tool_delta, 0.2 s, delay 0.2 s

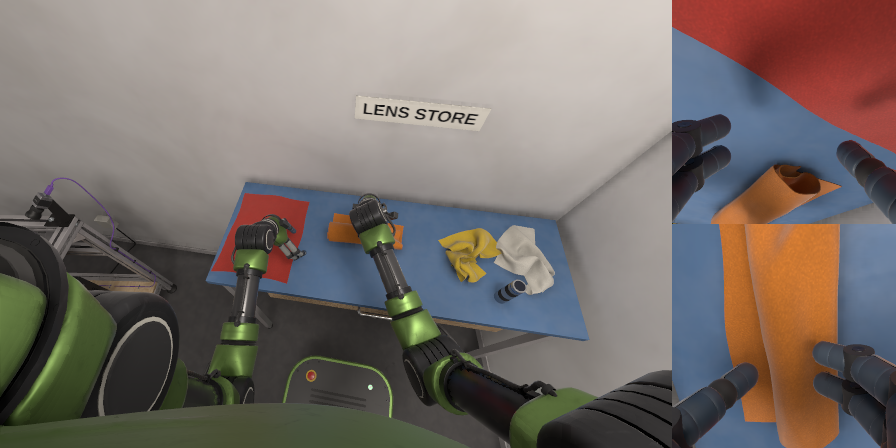R 97 792 473, 3 98 17, -15 17 -97, 36, tips 0 -26 145, 12 28 146, -12 27 146. L -128 814 421, 41 90 14, -33 0 95, 72, tips 0 45 146, 12 -44 147, -12 -44 146. Base. Camera 1710, 0 86 51, 100 0 0

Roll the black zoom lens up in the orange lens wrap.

R500503494538500500491t500504501i500496501m500495501 L500500500500500500501t500501500i500500500m500500500 B500500500
